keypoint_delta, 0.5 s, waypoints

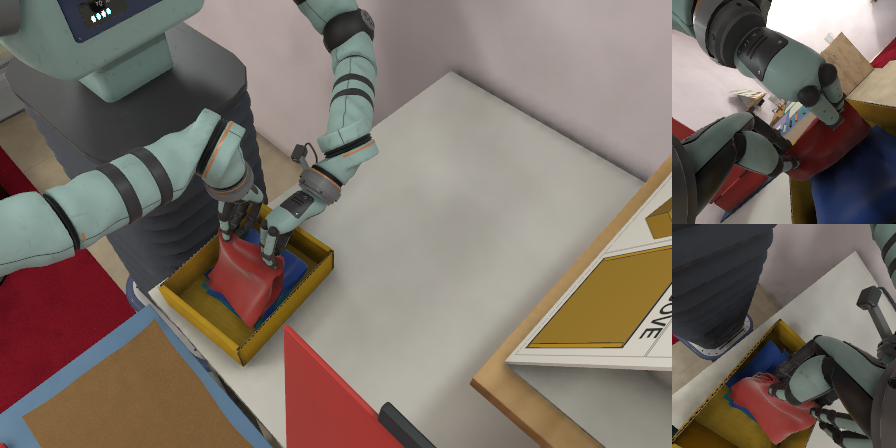R -166 675 469, -32 88 -34, 60 47 65, 0, tips 11 27 104, 18 39 105, 4 40 106. L -104 675 421, -29 88 -37, 55 47 69, 0, tips 14 -29 105, 18 -42 105, 4 -41 106. Base. Camera 780, -1 81 58, 100 1 0

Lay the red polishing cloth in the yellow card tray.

R501515504522517524517509519t503516495i499493497m500494497 L503515503518511523517516522t500483494i499511495m500505497 B500500500
